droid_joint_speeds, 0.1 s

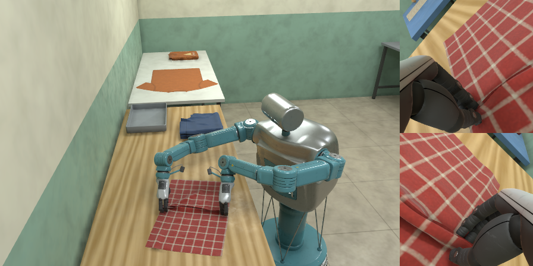R joints 100 28 -64 54 83 -70 -23, 739 -208 16, -4 -3 -100, 72 69 -5, 16, tips 15 31 125, 21 62 125, 4 62 125. L joints 120 -2 -100 87 73 -106 131, 561 -10 16, 0 0 -100, -71 -71 0, 0, tips 15 -37 125, 20 -51 126, 3 -52 125. Torso joints 108. Base. Camera 1362 815 1018, -56 -69 -46, -77 64 -2

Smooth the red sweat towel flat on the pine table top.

[0.00, 0.04, 0.00, 0.06, 0.00, -0.01, 0.03, 0.94, 0.000, 0.000, 0.000, 0.000, 0.000, 0.000, 0.000, 0.000, 0.000, 0.00, 0.00, 0.00, 0.00, 0.00, 0.00, 0.00, 1.00, 0.000, 0.000, 0.000, 0.000, 0.000, 0.000, 0.000, 0.000, 0.000, 0.000, 0.000, 0.000, 0.00]
